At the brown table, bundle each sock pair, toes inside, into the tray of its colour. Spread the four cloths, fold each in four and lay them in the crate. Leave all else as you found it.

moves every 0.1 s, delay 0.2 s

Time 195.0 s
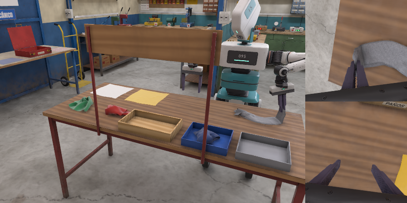C523 R566644641500600500410500544102e539590709 L704662594524597497403524507005e760578607

L484496502499502490500
L483498501499502491500
L483499501499502491500
L484500501499502491500
L484502502499502491500
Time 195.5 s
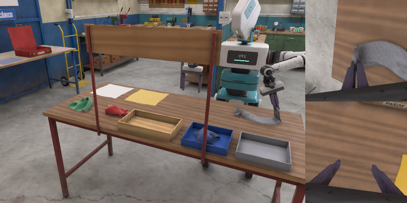C523 R566644641500600500410500544102e539590709 L695660595540591494409540510005e739574601

L484505501499502491500
L485507501499502491500
L486507501499502491500
L486508501499502492500
L486509501499502493500
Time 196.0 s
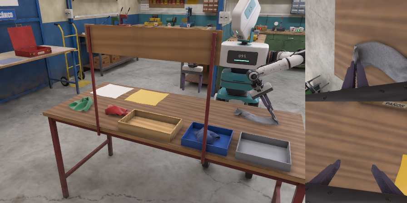C523 R566644641500600500410500544102e539590709 L686661596555583490418556512005e718576599

L487511501499501493500
L488512500499501493500
L488513500499502495500e475511506
L489513501499502497500e478510506
L490513501
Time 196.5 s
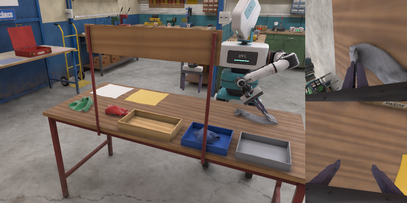C523 R566644641500600500410500544102e539590709 L679667597567573488428568513005e701584601

L491512500500500500500
L494509500
L496506500
L498503500
hold
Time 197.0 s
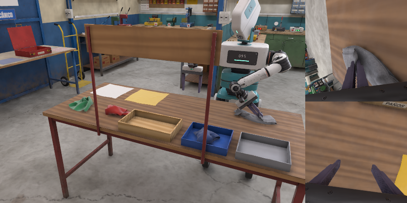C523 R566644641500600500410500544102e539590709 L674673597569571487430570513005e693589604

hold
L500500500500500499500
hold
hold
L501499500500500500515
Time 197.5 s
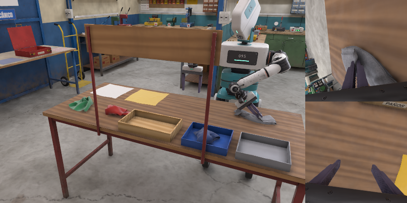C523 R566644641500600500410500544102e539590709 L673674597569571486430570513005e692589604

L502497500500500500518
L503497499
L503497499500500500521
L503497499
L502497500
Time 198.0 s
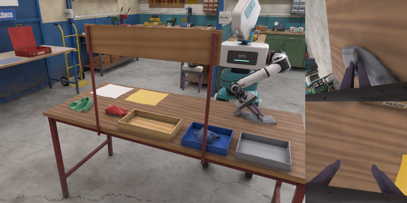C523 R566644641500600500410500544102e539590709 L674673597569571486430571513022e693589604

L497496500500500502500
L492495501501500504500
L487493502501500506500
L483491503502500508500
L481490504503501510500
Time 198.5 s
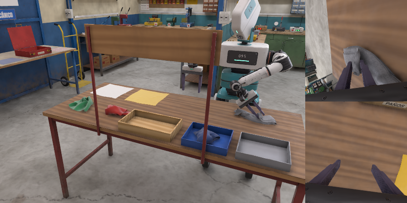C523 R566644641500600500410500544102e539590709 L673671597567573487428568514026e695587603

L482490505503502512508
L483490507504505512500e512486498
L485490508505507511514
L487491510505508511500
L488491510505508511512
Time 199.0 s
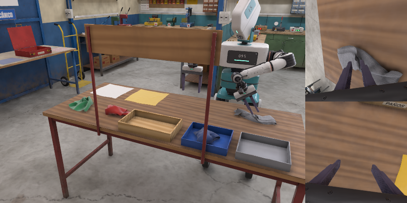C523 R566644641500600500410500544102e539590709 L664666599551585489417552520026e699581602

L488492510505508511500
L488493511505508511506
L488495512505508511500
L487496512505509510505
L486496512505510509500
